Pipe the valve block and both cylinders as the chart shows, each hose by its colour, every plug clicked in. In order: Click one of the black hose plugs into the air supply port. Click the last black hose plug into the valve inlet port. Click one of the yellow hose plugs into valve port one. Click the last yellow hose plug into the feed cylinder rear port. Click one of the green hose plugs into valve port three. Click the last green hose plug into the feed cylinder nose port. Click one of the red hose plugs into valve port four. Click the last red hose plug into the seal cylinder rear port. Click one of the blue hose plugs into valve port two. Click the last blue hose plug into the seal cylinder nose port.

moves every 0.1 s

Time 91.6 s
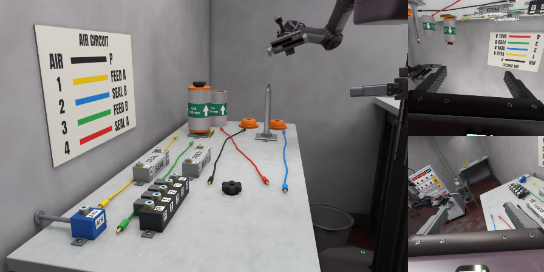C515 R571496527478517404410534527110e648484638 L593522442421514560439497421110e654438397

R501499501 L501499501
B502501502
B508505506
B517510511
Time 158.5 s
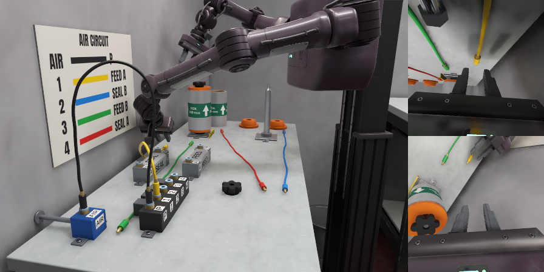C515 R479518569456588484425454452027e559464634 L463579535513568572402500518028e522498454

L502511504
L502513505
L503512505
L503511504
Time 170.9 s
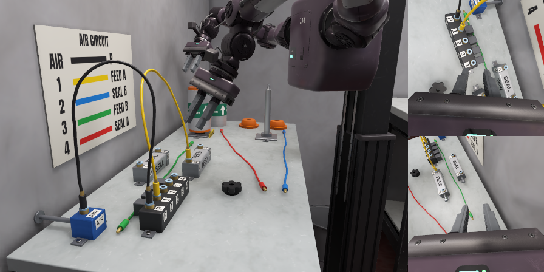C515 R484517563463573443417500555027e576482633 L493543437450585483426468559028e558455386

B515547499
B516553499
L502499500 B518558500
B519561500
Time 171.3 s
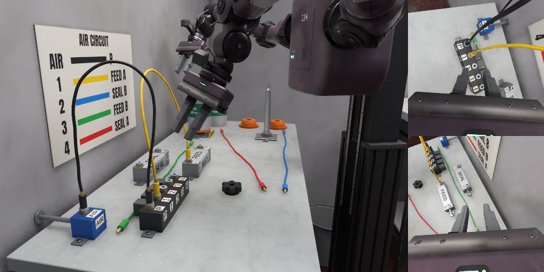C515 R479517539463573443417500555027e571482610 L488543413450585484426468559028e553455363

B520563499
B520563499
B520562500
B519559500
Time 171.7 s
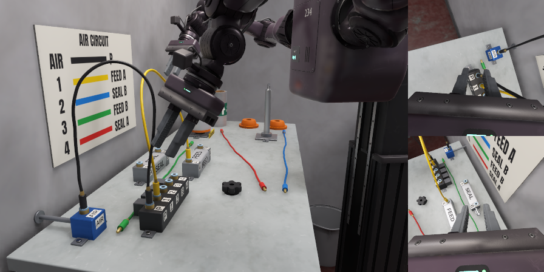C515 R472517511463574443417500555027e565482582 L481543385450585484426468559028e546455335

B517555499
B515549499
B513542500
B511533500
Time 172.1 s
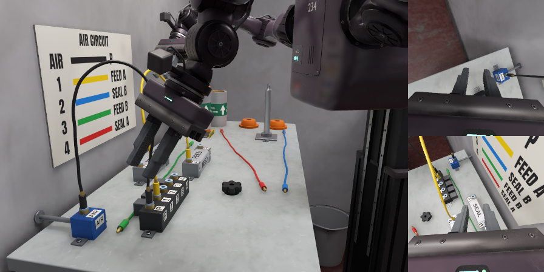C515 R468517488463574444417500555027e560483559 L476543362450585484426468559028e540455313

B508525500
B505515500
hold
hold
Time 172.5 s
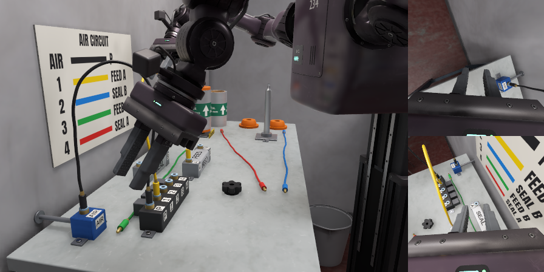C515 R465517480463574444417500555027e558483552 L474543354450585484426468559028e538455305

B500500500
R500498499498499498500
R497497492497497496500
R495499486494495494500
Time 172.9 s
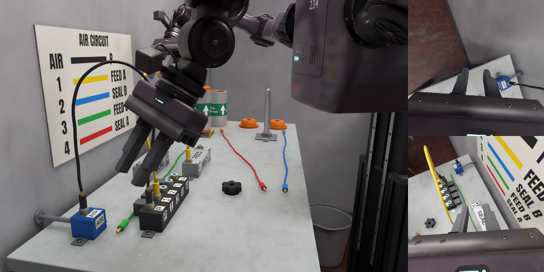C515 R465516480466573441416504554027e556481552 L474543355450585484426468559028e538455305

R493503483492493492500
R490510477491492491500
R488518470490491491500
R487524464491491492500
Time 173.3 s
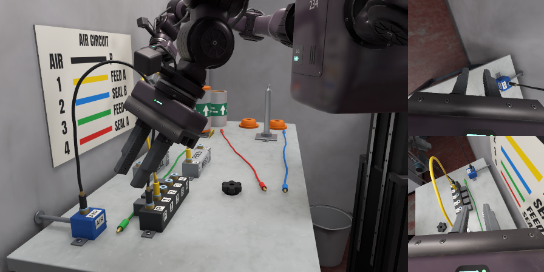C515 R460521470483568428412522541027e544477548 L474543355450585484426468559028e538455305

R487529461493492494500
R488531459494493496500
R490532460495494497500
R493532460496494498500
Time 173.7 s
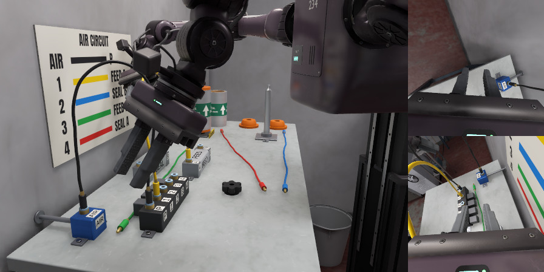C515 R455535453498562421410533528027e527477541 L474543355450585484426468559028e538455305

R495532459497494499500e465508476
R496533459498495501500e468509475
R497533459499495502500
R500532458500494502500
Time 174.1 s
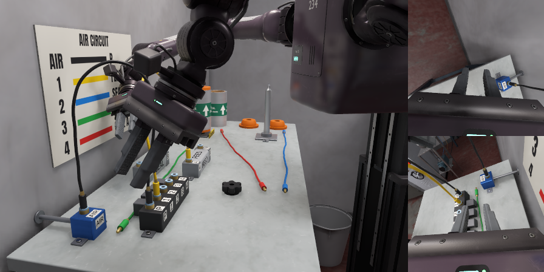C515 R452550435505559419408534519027e513482530 L474543355450585484426468559028e539455305

R502531458501494503500
R505532458503494505500
R508531459504494507500
R510529461506493508500
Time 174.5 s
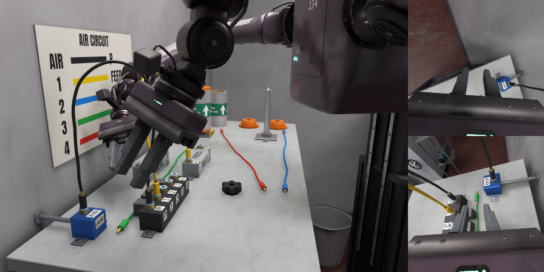C515 R454564416510562422404527510027e502488517 L474543355450585484426468559028e539455305

R511527464508493509500
R511523471509494510500
R510519478509495509500
R506512486507496507500
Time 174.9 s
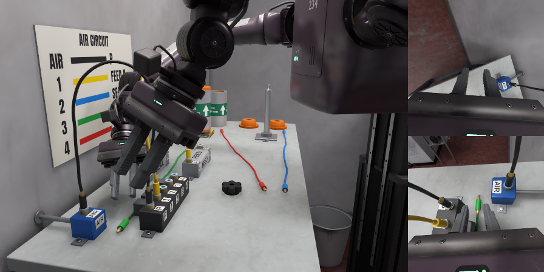C515 R458575403508573432401514503027e496489504 L474543354450585484426468559028e539455305

R504508493505497505500
R502504498503499503500
hold
hold
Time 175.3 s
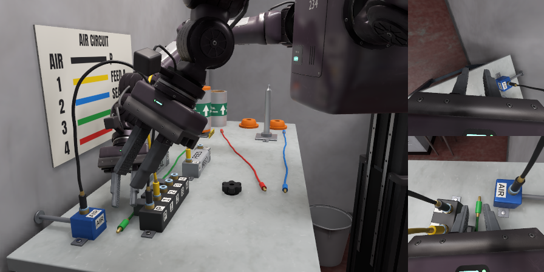C515 R459577401506576436400509501027e495488501 L474543355450585484426468559028e539455305

hold
hold
R501499501
R501499502
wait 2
